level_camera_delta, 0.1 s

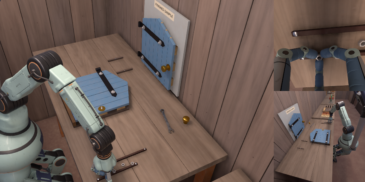R -115 1063 675, 0 100 0, 99 0 -15, 10, tips 0 -13 132, 11 5 134, -13 7 133. Base. Camera 1070, 1 65 76, 100 -2 0

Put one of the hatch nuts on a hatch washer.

R500501500500500500490t500503498i495499496m506497496 B500500500
